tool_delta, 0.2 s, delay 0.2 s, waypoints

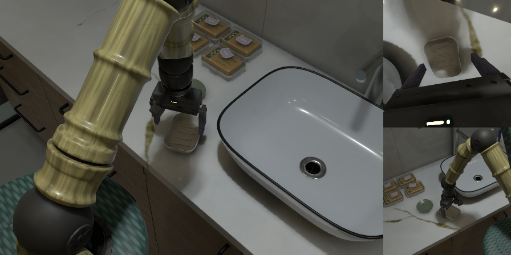R -43 820 692, 0 100 -1, -95 0 30, 110. Camera 880, -1 77 64, 100 1 0

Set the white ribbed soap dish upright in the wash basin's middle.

R493493511500500501500
